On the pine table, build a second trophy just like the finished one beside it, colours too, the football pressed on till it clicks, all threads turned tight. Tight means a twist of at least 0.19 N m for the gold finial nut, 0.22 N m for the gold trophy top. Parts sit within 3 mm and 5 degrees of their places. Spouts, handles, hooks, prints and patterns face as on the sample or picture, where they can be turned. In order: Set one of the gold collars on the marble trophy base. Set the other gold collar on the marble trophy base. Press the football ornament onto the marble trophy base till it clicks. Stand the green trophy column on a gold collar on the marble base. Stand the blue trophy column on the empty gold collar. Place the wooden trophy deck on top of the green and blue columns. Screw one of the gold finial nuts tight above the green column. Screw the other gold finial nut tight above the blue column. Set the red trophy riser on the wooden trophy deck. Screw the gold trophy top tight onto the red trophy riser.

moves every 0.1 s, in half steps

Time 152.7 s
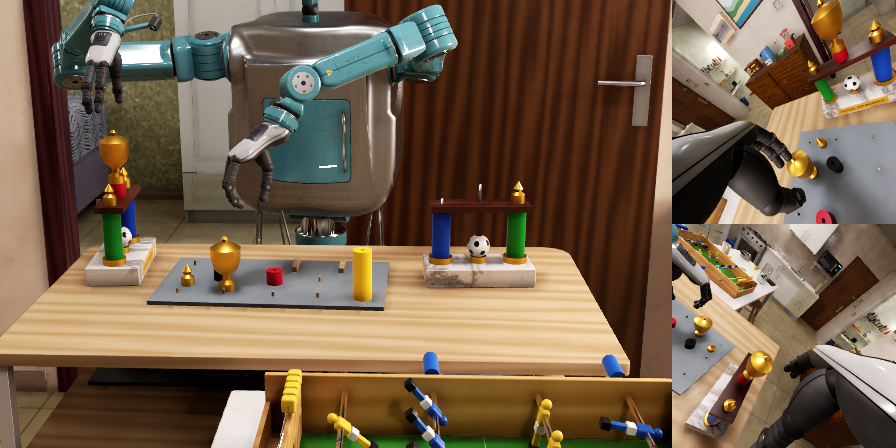C516 R389573734500600500480500402096t515488623i521606624m504606625e355563807 L458611686501600501579499562040t515480624i523426625m506425625e545542727

L378556494498486500500e369548509
L384562493498488500500e377572517
L397566495498492500500e395596524
L425570495498494500500e420598527
L456566495e446582525
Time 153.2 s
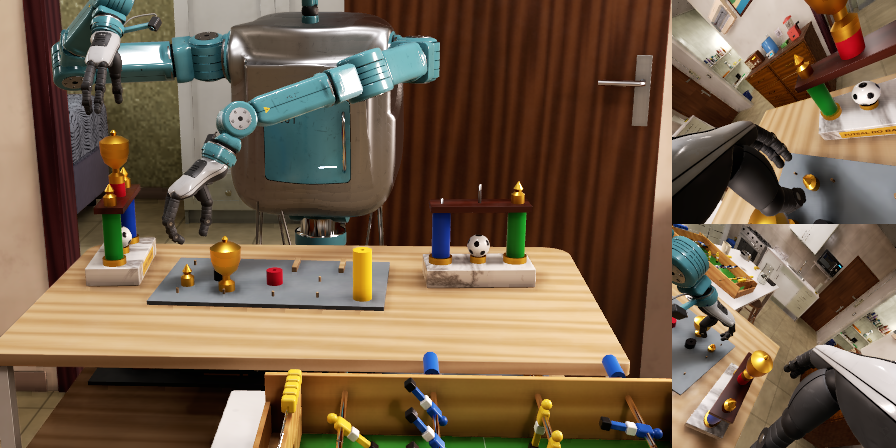C516 R389573734500600500480500402096t515488623i521606624m504606625e355564807 L432628685500600501574499567040t515480624i523426625m506425625e515561732

L481550496e471554518
L495534497e488532509
hold
hold
hold
hold
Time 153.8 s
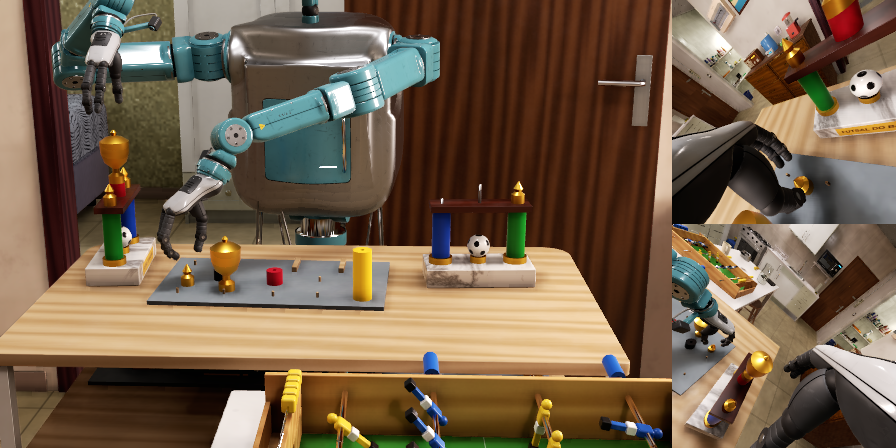C516 R389573734500600500480500402096t515488623i521606624m504606625e355564807 L431634685500600500574499568040t515480624i523426625m506425625e511569734

L501494496
L502494491500498500500
L504518489e497528507
L502548491500498502500e491552514
L503562493e486554519
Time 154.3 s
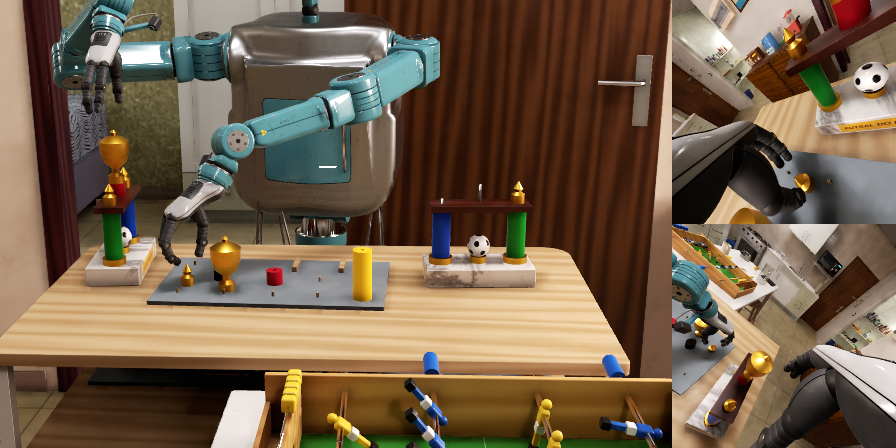C516 R389573734500600500480500402096t515488623i521606624m504606625e355564807 L432637683500600501573500569040t515480624i523426625m506425625e510574735

L500554498e484542520
L500540500e485530517
L500526500
hold
hold
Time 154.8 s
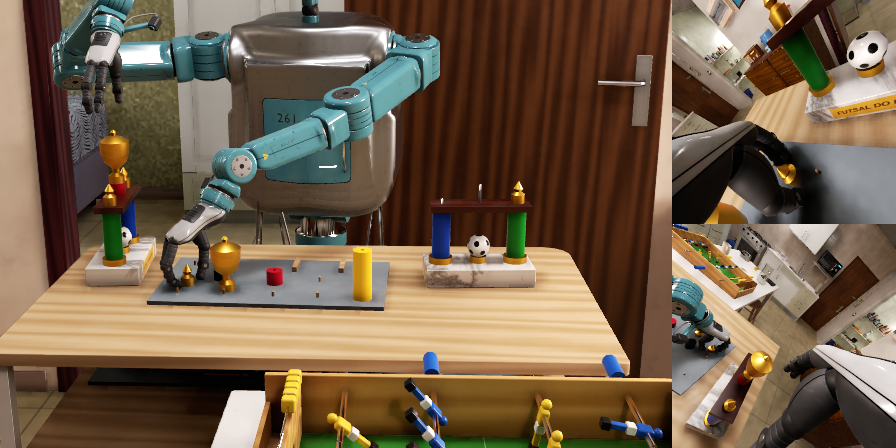C516 R389573734500600500480500402096t515488623i521606624m504606625e355564807 L432647683500600501573500569040t515480624i523426625m506425625e507581739

L500500500
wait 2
Lt500495500i500505500m500505500
hold
Li500505500m500505500
Lt500497500i500505500m500505500
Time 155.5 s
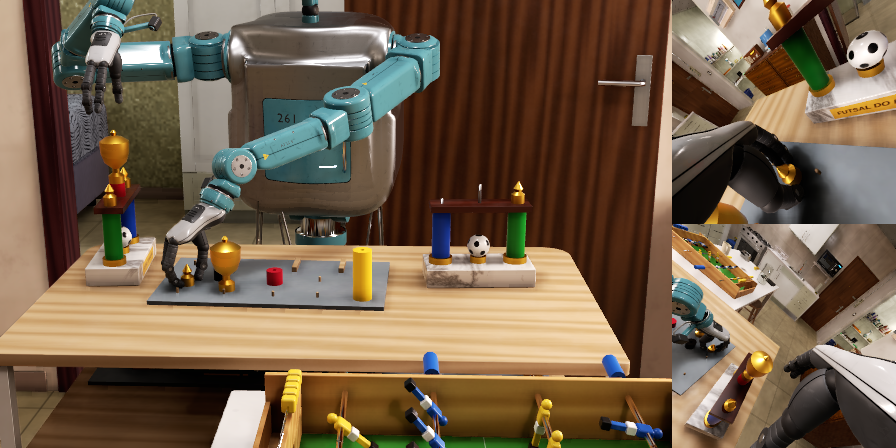C516 R389573734500600500480500402096t515488623i521606624m504606625e355564807 L432647683500600500573500569030t516476624i523431625m506431625e507581739

Lt500497500i500505500m500505500
Li500505500m500505500
Lt499497500i500505500m500505500
Lt499497500i500505500m500505500
Lt500496500i500506500m500505500
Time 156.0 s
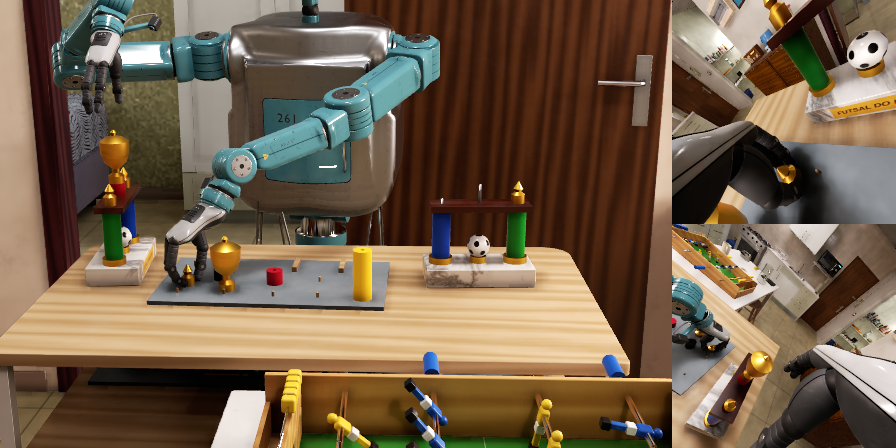C516 R389573734500600500480500402096t515488623i521606624m504606625e355564807 L432647683500600500573500569020t515473624i524438626m506438625e507581739

Lt500501500i500501500m500505500
Lt501496499i500502499m500501499
Lt501489497i499504498m500503498
Lt501484496i499506498m500504497
Lt501489497m500504498
